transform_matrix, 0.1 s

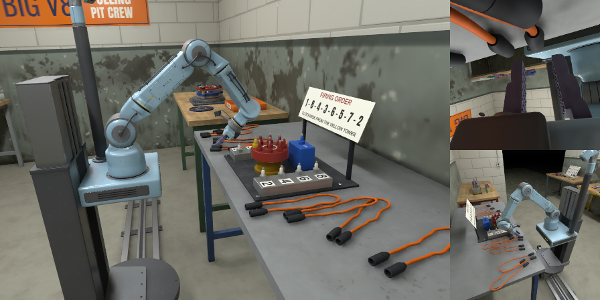R 455 78 894, -66 23 -71, -32 -95 0, 27. Base. Camera 195 -1173 1297, 21 92 -33, 97 -23 -3
matrix: 0.675 -0.323 -0.664 0.455 -0.231 -0.946 0.226 0.078 -0.701 0.001 -0.713 0.894; gripper: 0.027
base: 0.000 0.000 0.000

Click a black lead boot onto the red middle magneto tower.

matrix: 0.680 -0.320 -0.659 0.450 -0.232 -0.947 0.221 0.079 -0.695 0.002 -0.719 0.878
